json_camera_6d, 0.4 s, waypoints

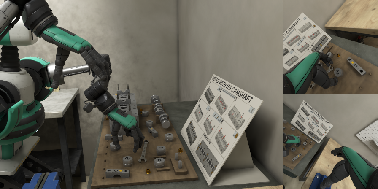R -146 -28 629, 5 97 26, 100 -7 5, 96, tips 15 -12 123, 21 106 124, 4 106 125, -13 107 122, -28 104 102. L -51 181 922, 5 96 27, -96 -3 27, 47, tips 15 -16 125, 24 -78 126, 6 -78 125, -10 -40 66, -22 -39 59. Base. Camera 1341, -5 -97 -26
{"right": {"position": [-0.146, -0.028, 0.629], "rotation": [-0.069, -0.252, 0.965, 0.996, -0.066, 0.054], "gripper": 0.096, "thumb": [0.015, -0.012, 0.123], "index": [0.021, 0.106, 0.124], "middle": [0.004, 0.106, 0.125], "ring": [-0.013, 0.107, 0.122], "little": [-0.028, 0.104, 0.102]}, "left": {"position": [-0.051, 0.181, 0.922], "rotation": [-0.267, 0.273, -0.924, -0.962, -0.029, 0.270], "gripper": 0.047, "thumb": [0.015, -0.016, 0.125], "index": [0.024, -0.078, 0.126], "middle": [0.006, -0.078, 0.125], "ring": [-0.010, -0.040, 0.066], "little": [-0.022, -0.039, 0.059]}, "base": [0.000, 0.000, 0.000]}

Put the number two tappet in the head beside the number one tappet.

{"right": {"position": [-0.146, -0.029, 0.629], "rotation": [-0.069, -0.252, 0.965, 0.996, -0.067, 0.054], "gripper": 0.096, "thumb": [0.015, -0.012, 0.123], "index": [0.021, 0.106, 0.124], "middle": [0.004, 0.106, 0.125], "ring": [-0.013, 0.107, 0.122], "little": [-0.028, 0.104, 0.102]}, "left": {"position": [-0.049, 0.223, 0.930], "rotation": [-0.268, 0.263, -0.927, -0.962, -0.026, 0.271], "gripper": 0.047, "thumb": [0.015, -0.016, 0.125], "index": [0.024, -0.078, 0.126], "middle": [0.006, -0.078, 0.125], "ring": [-0.010, -0.040, 0.066], "little": [-0.021, -0.039, 0.059]}, "base": [0.000, 0.000, 0.000]}
